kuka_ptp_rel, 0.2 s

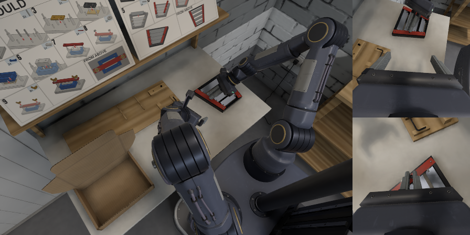R joints 42 33 14 113 30 31 -121, 436 -259 873, 30 56 -77, 88 -47 -1, 8. L joints -29 34 -9 116 61 29 65, 399 -74 977, 9 -70 -71, -99 -12 0, 110. Torso joints 528. Base. Camera 146 322 1755, 32 -36 -88, -70 -71 4

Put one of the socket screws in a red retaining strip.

R: PTP_REL {A1 0.13, A2 0.37, A3 -0.04, A4 -0.35, A5 -0.03, A6 0.49, A7 0.12}
R: GRIP(0.0)
